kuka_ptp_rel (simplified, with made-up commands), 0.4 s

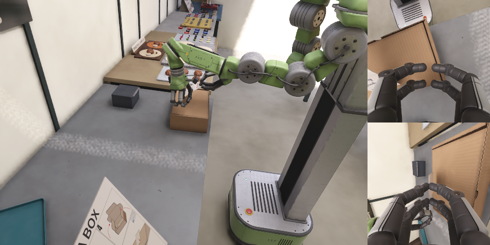R joints -41 -30 47 102 -13 -89 -117, 509 -29 185, 85 -7 -52, -53 -2 -85, 0, tips 19 -5 146, 18 7 147, -18 7 146, -18 -5 146. L joints -10 30 51 18 62 -146 -38, 582 96 130, -22 -1 -98, 30 95 -8, 8, tips 18 12 130, 18 -12 130, -18 -12 130, -18 12 131. Torso joints 689. Base. Camera 490 1027 697, 7 -81 -58, -99 -14 7

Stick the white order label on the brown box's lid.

R: PTP_REL {A1 0.17, A2 1.36, A3 -1.70, A4 -4.94, A5 2.45, A6 0.16, A7 1.97}
L: PTP_REL {A1 -0.01, A2 -0.11, A3 0.15, A4 0.00, A5 0.04, A6 -0.05, A7 0.05}
